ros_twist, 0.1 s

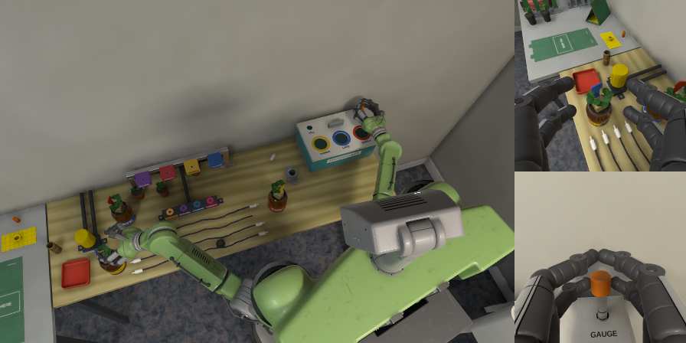R 624 -566 211, 97 -24 -8, -24 -97 0, 0, tips 19 -8 146, 18 5 146, -18 19 147, -18 -18 147. L 524 545 282, 48 66 -57, 81 -59 0, 57, tips 18 37 147, 18 -37 147, -18 -37 147, -18 37 147. Base. Camera -3 323 1446, 40 -25 -88, -49 -87 2

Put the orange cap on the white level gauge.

right_twist: {linear: {x: 0.007, y: -0.003, z: -0.054}, angular: {x: -0.03, y: -0.04, z: 0.02}}
right_gripper: {position: 0.000}
right_thumb: {thumb_x: 0.000, thumb_y: 0.000, thumb_z: 0.000}
right_index: {index_x: 0.000, index_y: 0.000, index_z: 0.000}
right_middle: {middle_x: 0.000, middle_y: 0.000, middle_z: 0.000}
right_ring: {ring_x: 0.000, ring_y: 0.000, ring_z: 0.000}
left_twist: {linear: {x: 0.000, y: 0.000, z: 0.000}, angular: {x: 0.00, y: 0.00, z: 0.00}}
left_gripper: {position: 0.057}
left_thumb: {thumb_x: 0.000, thumb_y: 0.000, thumb_z: 0.000}
left_index: {index_x: 0.000, index_y: 0.000, index_z: 0.000}
left_middle: {middle_x: 0.000, middle_y: 0.000, middle_z: 0.000}
left_ring: {ring_x: 0.000, ring_y: 0.000, ring_z: 0.000}
cmd_vel: {linear: {x: 0.000, y: 0.000}, angular: {z: 0.00}}
